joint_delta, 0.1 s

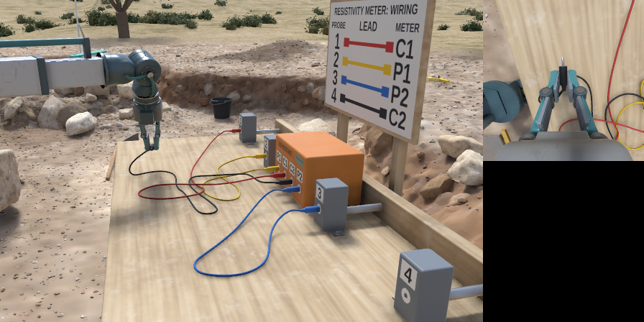R joints -17 91 107 107 18 -82 -65, 705 279 81, 5 34 -94, 99 -15 0, 12. Torso joints 595. Base. Camera 654 -941 411, 23 92 -30, 97 -24 0

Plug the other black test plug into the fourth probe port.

R555500496496498504514488
